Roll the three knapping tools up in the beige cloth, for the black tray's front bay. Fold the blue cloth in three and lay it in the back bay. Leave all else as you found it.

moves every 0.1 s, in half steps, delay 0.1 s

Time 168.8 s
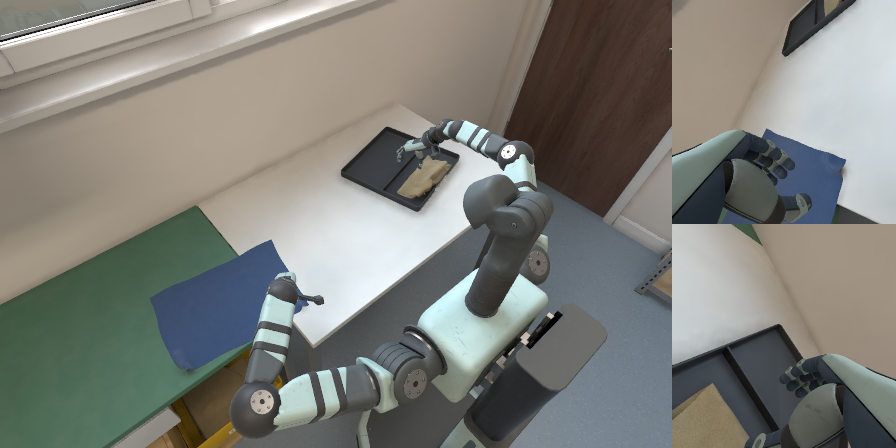C549 R561752530500600500409500542056t513504604i518573605m504574605r490576602e617683461 L470749396500600499520499402028t513481604i518441606m503440606r489440602e464683308

R397502440500478500500t500512500i500489500m500489500r500489500 L550508550503462500500
R397502440500478500500t500504500i500498500m500499500 L549508547501462498500
R397502440500480503500t501514498i500492499m500497499r500494500 L548508549501460498500
R398504439499480502500t500499500i500499500m500498500r500499500 L548508549500460500500
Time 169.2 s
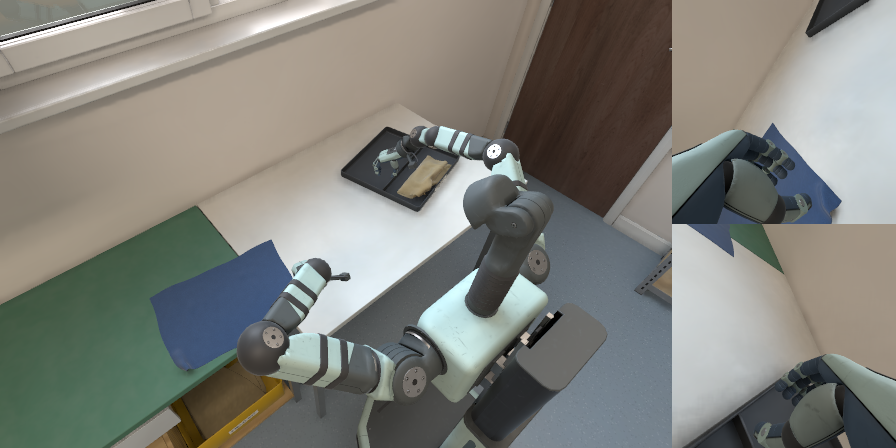C549 R537752517501600500404501526036t513515604i518563605m504565605r490564602e605682460 L480751407500600500547500412028t513481604i518441606m503440606r489440602e470669333

R398504439500480500500t500502500i500497500m500495500r500497500 L550506550500462500500
R397502440500480500500m500496501 L549506547501462498500
R397502440500478500500t500508499i500496500m500499500 L547508547501462498500
R397502440502478501500t502523493i500488497m500495498 L548508549500462500500e572504599
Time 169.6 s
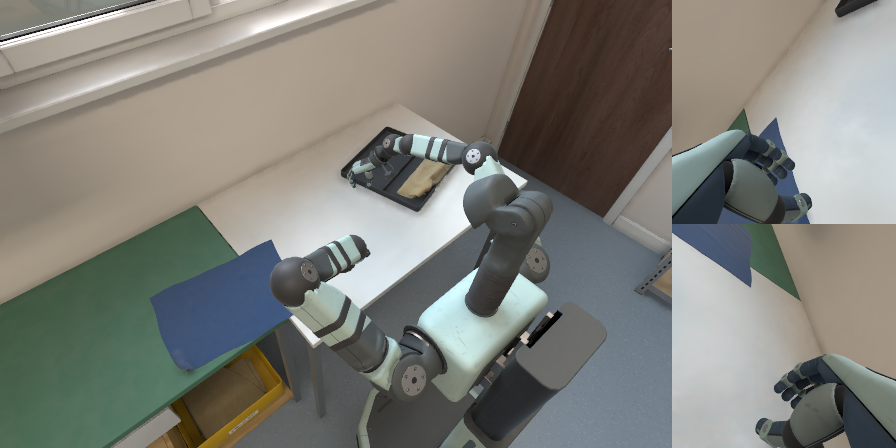C549 R514754504501600500401501511030t513518604i518560605m504561605r490561602e588685457 L490753418500600500571500429028t513481604i518441606m503440606r489440602e485663358

R397502440500480503500t500501500i500500501m500498499 L548508549500460500500
R404502444499482502500t500494502i500503501 L545508543500464500500e578510575
R442500464500488500500m500501501 L528504525502478501500e553504542
L511498506
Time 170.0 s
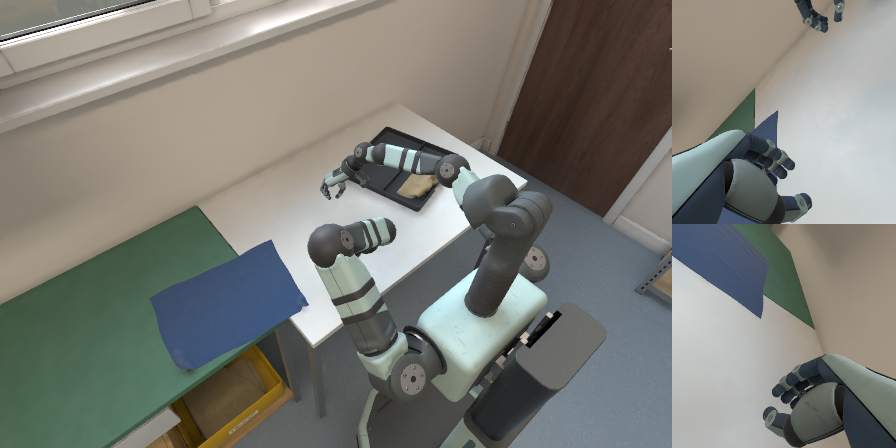C549 R493755493500600499400500496022t513523604i518558605m504559604r490560602e573692452 L500755429500600499587500451028t513481604i518441606m503440606r489440602e500664374

R501496496t500497500
hold
B500500501
B502499509
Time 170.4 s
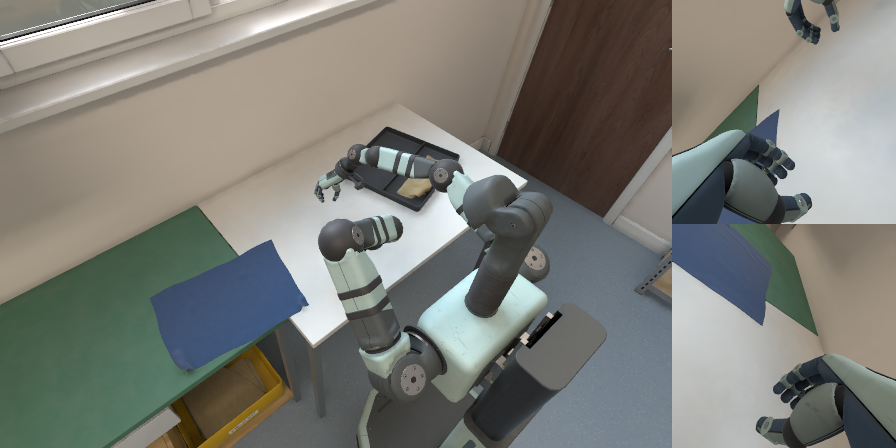C549 R492754492500600500400500495027t513519605i518559605m504560605r490560602e573692452 L500754429499600500588500452028t513481604i518441606m503440606r489440602e501664374

B506497523
L498500499 B510495539
B514494552
B516493562
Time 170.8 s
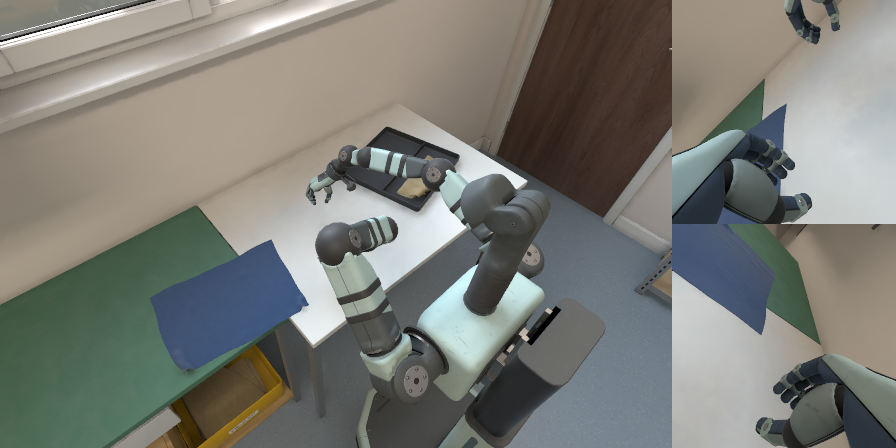C549 R479754487500600500401500487028t513519604i518559605m504560605r490560602e560692454 L493754425499600500592500460028t513481604i518441606m503440606r489440602e497664369

B517492566
B517492566
B516493561
B513494552
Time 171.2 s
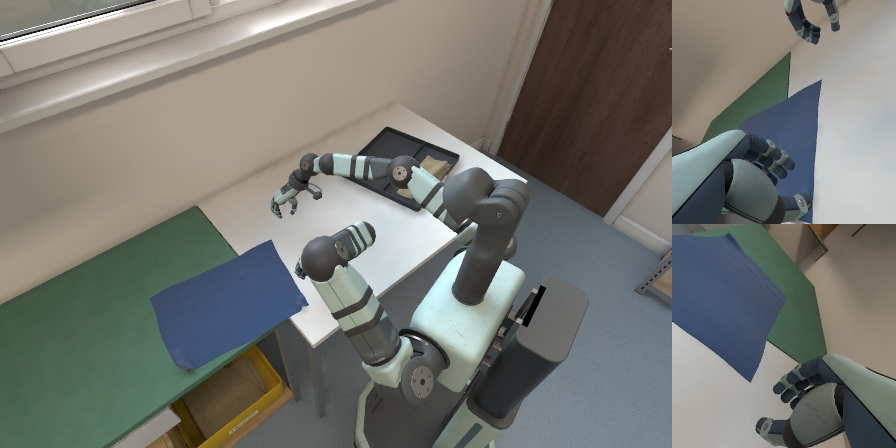C549 R450754472500600500406500467028t513519604i518559605m504560605r490560602e537692456 L476755413500600500598500479028t513481604i518441606m503440606r489440602e492664359

B510496540
B506497524
B502499509
hold
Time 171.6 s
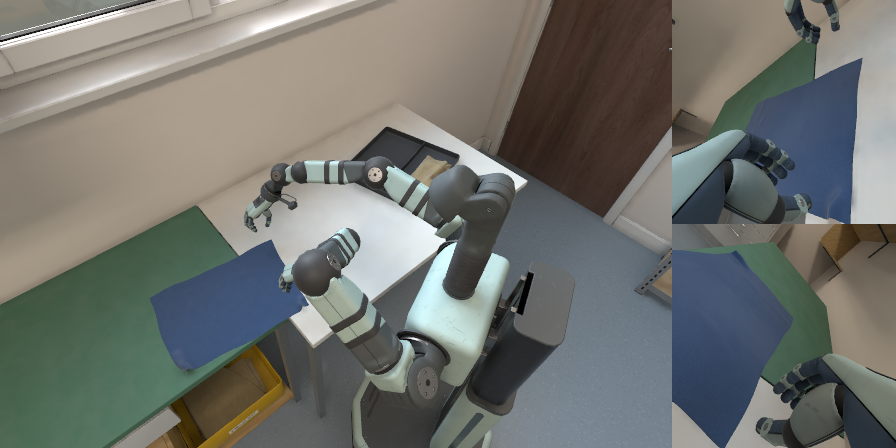C549 R437754461500600500409500458028t513519604i518559605m504560605r490560602e527692455 L468755406500600500599500489028t513481604i518441606m503440606r489440602e490664355

hold
hold
hold
R502534499 L498532496
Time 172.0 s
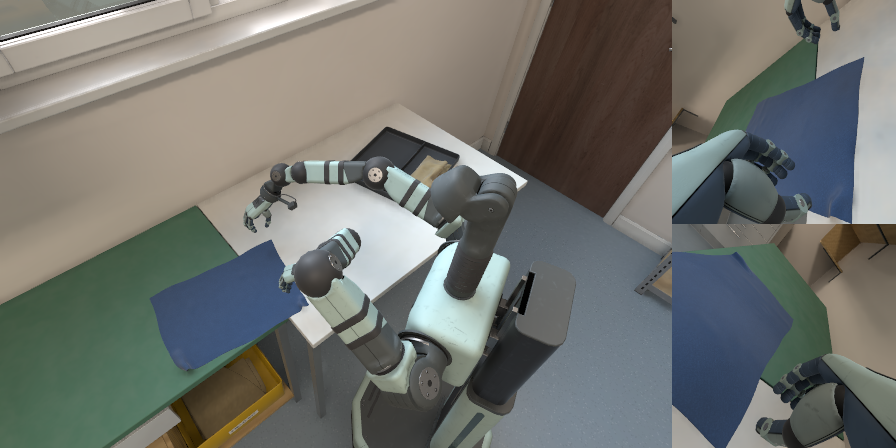C549 R437754461500600500409500458028t513519604i518559605m504560605r490560602e527692455 L469754406500600500599500489028t513481604i518441606m503440606r489440602e490664355

R506566499 L498564492
R505576502 L496574493500498500500
R504570503 L496568493
R504558498500498500500 L500554496
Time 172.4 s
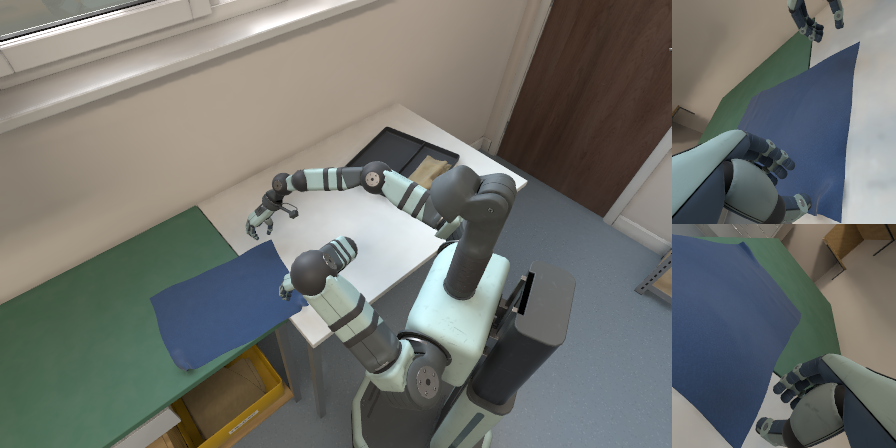C549 R438768462500600500409500458028t513519604i518559605m504560605r490560602e526700456 L468768405500600500600500490028t513481604i518441606m503440606r489440602e487673361

R503542496 L503542496502500499500
R504528495 L501530497
R504520498 L501520497
R504510498 L502510499
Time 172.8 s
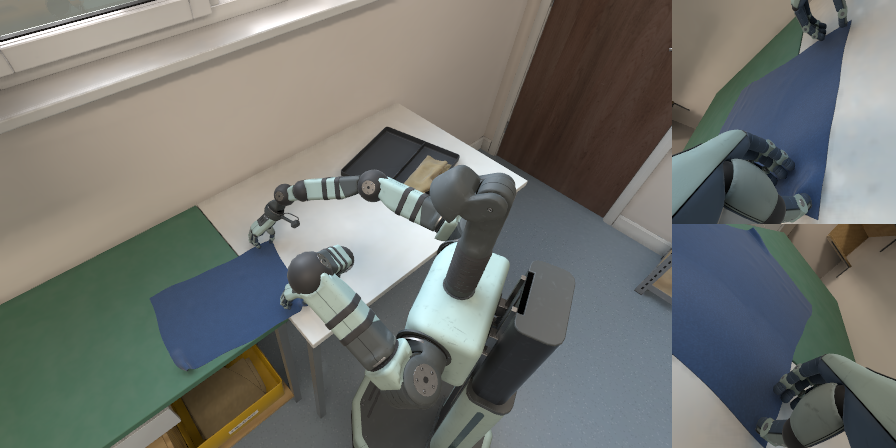C549 R438777462500600500410500457028t513519604i518559605m504560605r490560602e525705456 L467776405500600500600500490028t513481604i518441605m503441605r489440602e485677363

R504506498 Li500499500
hold
Li500499500
Rt500501500i500498500m500499500r500498500 Lt500499500i500502500m500502500r500502500
R499506498t500505500i500495500m500495500r500495500 L499506498t500496500i500505500m500505500r500505500
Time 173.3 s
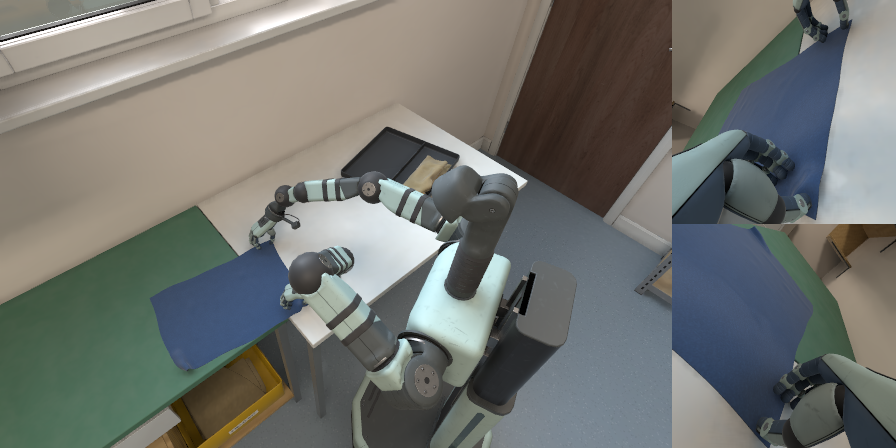C549 R438777462500600500410500457027t513519604i518559605m504560605r490560602e525706456 L468776405500600500600500490028t513481604i518441605m503441605r489440602e485677364

R498504496r500495500 L497504499
R498504496i500494500m500495500r500495500 L497504499i500505500m500505500r500505500
R500504496t500504500i500494500m500495500r500495500 L499504498t500496500i500505500m500505500r500505500
R500504496t500504500i500494500m500495500r500495500 L499504498i500505500m500505500r500505500
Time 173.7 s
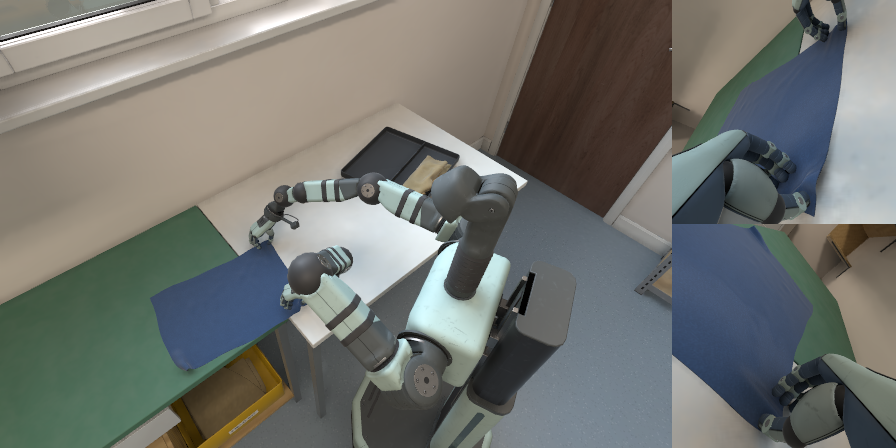C549 R437777461500600500410500457018t513523604i518554606m504554605r490555602e524707455 L467776405500600500600500490020t513478604i518446605m503446605r489445602e485677363

Ri500494500m500495500r500495500 L499504498t500496500i500505500m500505500r500505500
R501506497t500504500i500493500m500495500r500495500 L499504498t500496500i500505500m500505500r500505500
R501506497t500504500i500493499m500495500r500495500 L499504498t500496500i500505500m500505500r500505500
R501506497t500504500i500493499m500495500r500494500 L499504498t500496500i500505500m500505500r500506500
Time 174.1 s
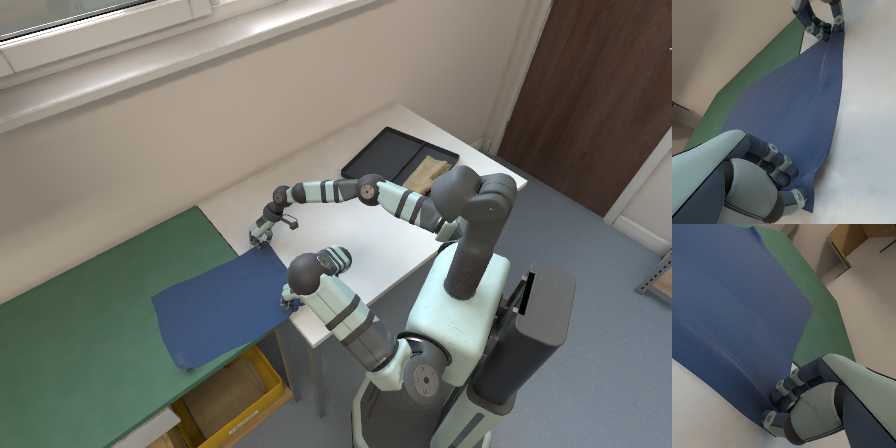C549 R436777461500600500410500457008t513527604i518548606m504548605r490549602e524707454 L466776405500600501600500490010t513474604i518452606m503452605r489451602e485677363

Rt500504500i500493499m500495500r500494500 L499504498t500496500i500506500m500505500r500506500
R503504496t499504500m500495500r500494500 Lt500496500i500506499m500505500r500506500
Rt499505500i500495499m500495500r500494500 Lt500495500i500506499m500505500r500506500
Rt500506500m500495500 Lt500495500i500505498m500505500
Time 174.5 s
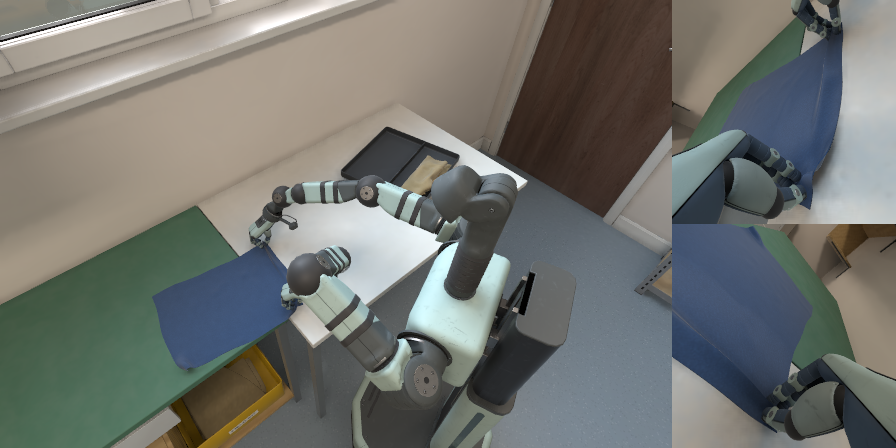C549 R436777461500600500410500457000t513530605i518542606m504542605r490542603e523708454 L466776405500600500600500490002t513472605i518458606m503457605r489458603e485677363

Rt500506499m500499500 L501506497t500498500i500501500m500501500
Rt501513496i499492497m500497498 Lt501490497i499505498m500503498
Rt502520492i498488495m500495497 Lt501482494i499509496m501505497
Rt502521491i498487494m500494497 Lt502479492i498512495m501507497
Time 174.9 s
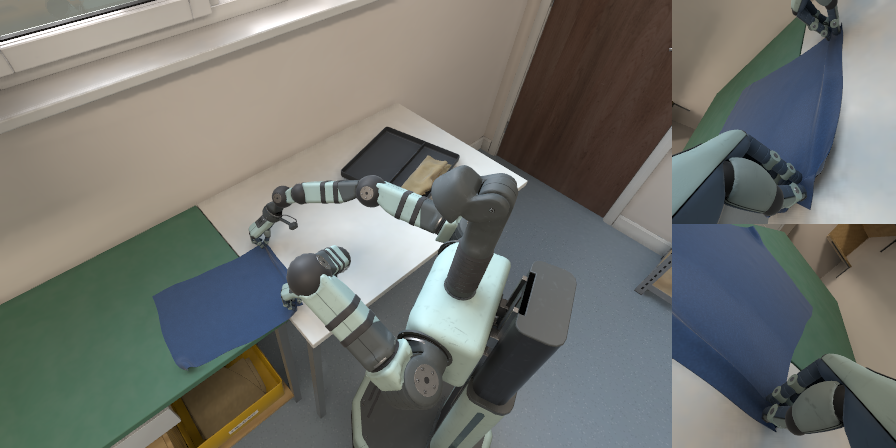C549 R436777461500600500410500457000t513531605i519542605m503540605r490538603e523708454 L466776405500600500600500490000t512471605i518459605m503459605r489461603e485677363

hold
Li497509496
Rt503520492
hold
hold
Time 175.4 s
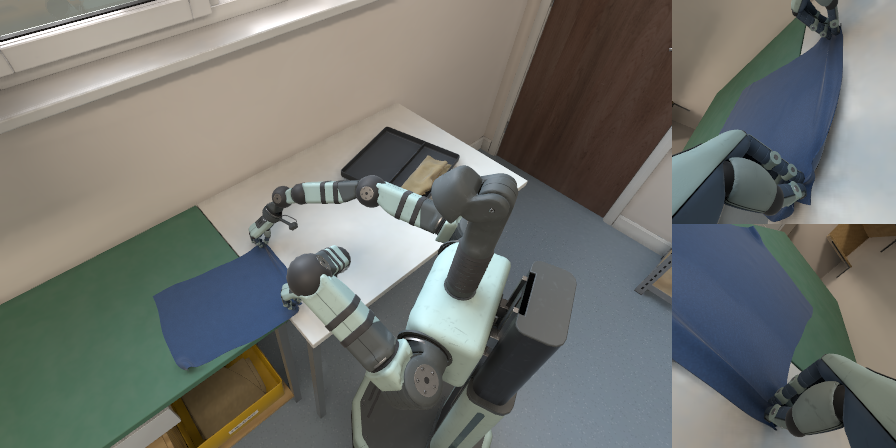C549 R436777461500600500410500457000t511532605i515542605m502539605r490538603e523708454 L465776405500600501600500490000t513470605i519462604m503459606r489462602e485677363

R502502499 L503504496
R502500499 L503502496
R502498499 L503500496t502480493
R502494499 L503496496
R501488497 L500490496
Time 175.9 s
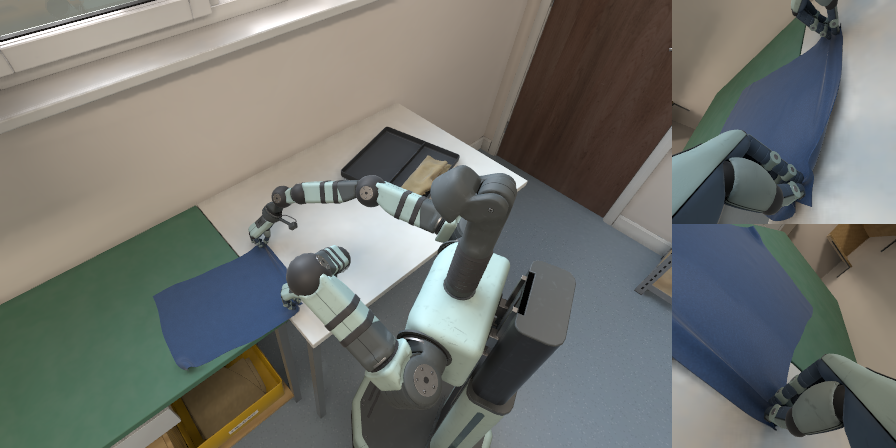C549 R436777461500600500410500457000t511532605i515542605m502539605r490538603e523707454 L466776405500600500600500490000t512469605i519461604m503459606r489462602e485677362

R500480496 L497482495m501508496
R499474494 L497474495i497510495
R496468493 L494470494
R493464492 L492468493e496486480
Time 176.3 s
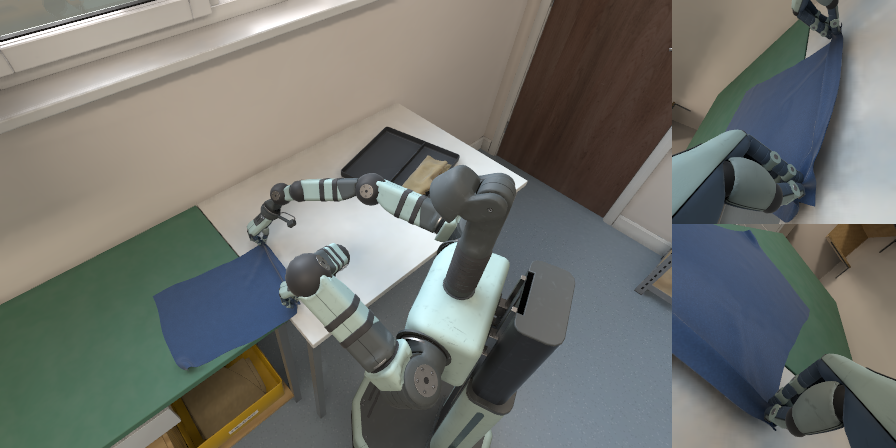C549 R435772460500600500410500457000t511532605i515542605m502539605r490538603e523705453 L464771404500600500600500490000t512469605i518461604m505459607r489462602e485674360

R493466492 L492466493t503480492e495486478
R497480495 L496478493
R501492497
hold
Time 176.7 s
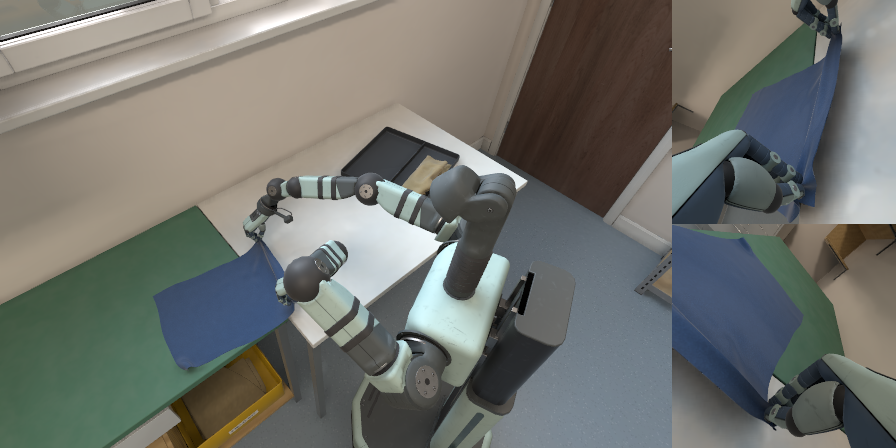C549 R433767459500600500410500457000t511532605i515542605m502539605r490538603e523703452 L463766403500600500600500490000t511469605i518461604m505459607r489462602e485671356

hold
hold
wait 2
R497456495 L494456494
R490414490 L486414492
